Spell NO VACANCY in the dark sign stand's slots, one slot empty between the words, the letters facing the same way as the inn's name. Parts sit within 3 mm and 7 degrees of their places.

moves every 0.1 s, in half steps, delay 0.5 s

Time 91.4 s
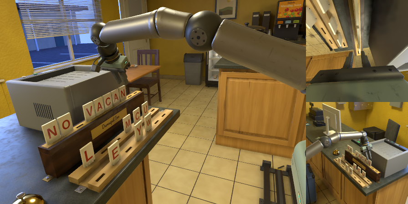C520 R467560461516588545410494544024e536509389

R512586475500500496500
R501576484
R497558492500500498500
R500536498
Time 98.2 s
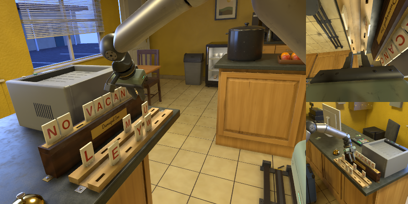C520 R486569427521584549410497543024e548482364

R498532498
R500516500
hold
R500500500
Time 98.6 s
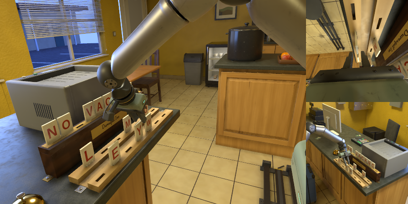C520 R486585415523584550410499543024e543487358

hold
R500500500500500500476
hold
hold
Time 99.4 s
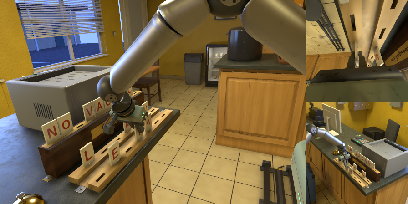C520 R485593414523584549410500543005e539491358

R500460500
R500444504
R494434523
R490434545
R488438569
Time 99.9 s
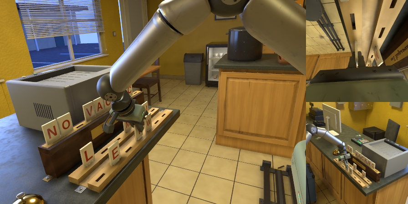C520 R485592414523584549410500543005e540491358

R493442587
R498454598500500502500
R502464602e504510556
R504470604502500502500e503514558
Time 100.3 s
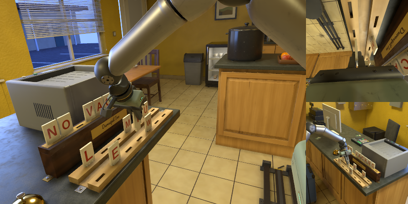C520 R484579418523584549410500543005e543486359

R506474606502500504500
R505480608502500504500
R503484608
R499492608502500502500
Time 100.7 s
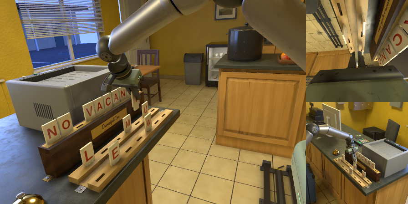C520 R483568437523584549410499543005e544486367

R494500605
R487512593502500504500
R480522578
R472526552
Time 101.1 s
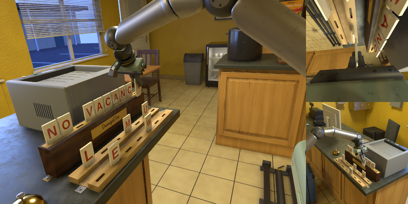C520 R484562460521584550410497544005e544491380

R468528531
R479516514
R494504504
hold
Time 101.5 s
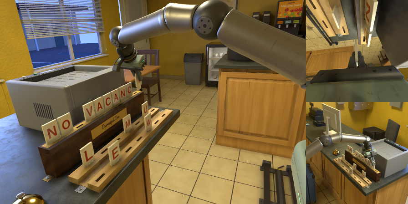C520 R482563482520584550410495544005e541504395

R500500498
hold
hold
hold
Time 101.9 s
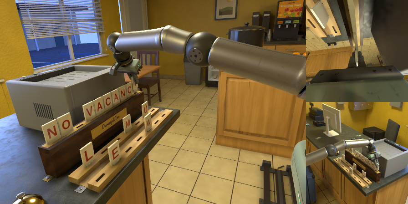C520 R477568488520584551410495544005e538524405

hold
R500502500
R500506500
R500510500
R498512500
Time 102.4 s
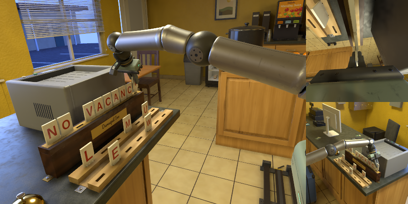C520 R477568488520584551410495544005e538523404

R498512500
R500512500
R500510500
R500510500
R500512500
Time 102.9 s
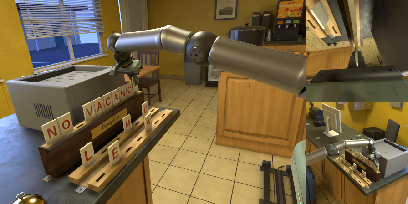C520 R477569488520584551410495544005e538523404

R500510500500500500519
R500506500
hold
hold
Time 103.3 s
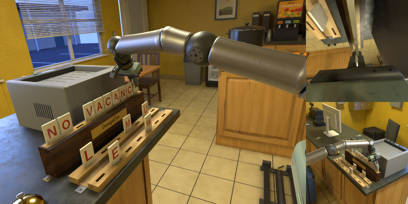C520 R477571488520584551410495544005e538524404

hold
hold
R500498500
R500484500502500502500
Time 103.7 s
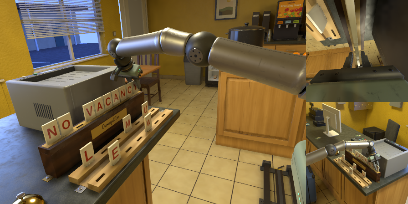C520 R477574488520584551410495544024e538524404

R500470500502500504500
R498454498502500506500
R496450498502500506500
R503440492502500504500
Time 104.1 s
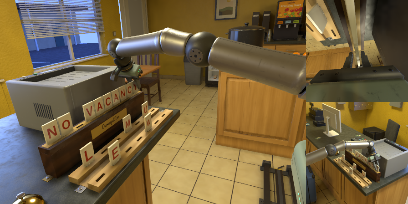C520 R477574488520584551410495544024e538524404

R517434485502500504500
R534436477502500506500
R552446470505500508530
R571456462505500510500
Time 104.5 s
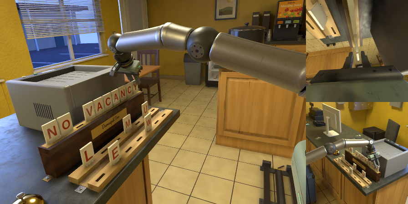C520 R477568488518584552410492544024e538520403

R587468457505500512540
R597484458505500512530
R599496458505500512538
R595504460505500512500e583430453
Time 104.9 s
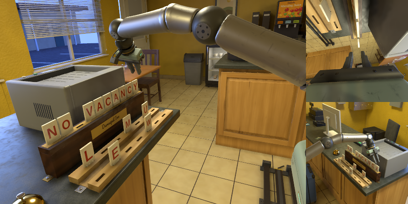C520 R480554485514583554411487543024e543504397

R587508463505500512500
R572510470505502510500
R552508478503502508500
R527504488
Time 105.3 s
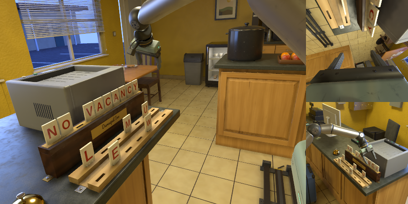C520 R498547476507581558412477542084e558478382

R510502497500500502500
hold
R500500500
hold
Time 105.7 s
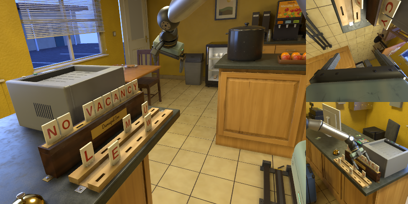C520 R517548469499579561415467541110e574465373

hold
hold
hold
hold
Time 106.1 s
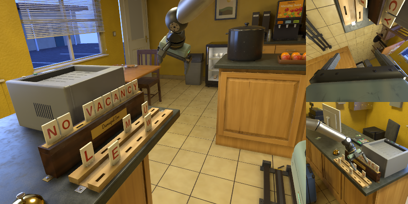C520 R520548467497579562416465541110e578464371

hold
hold
hold
hold
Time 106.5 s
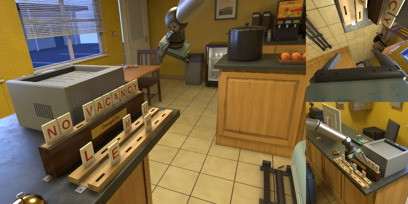C520 R520548467497579562416465541110e578464371

hold
hold
hold
hold
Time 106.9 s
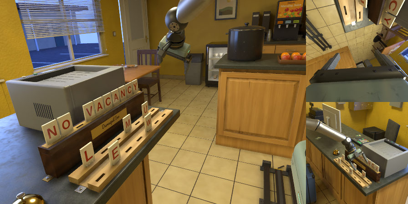C520 R520548467497579562416465541110e578464371

done
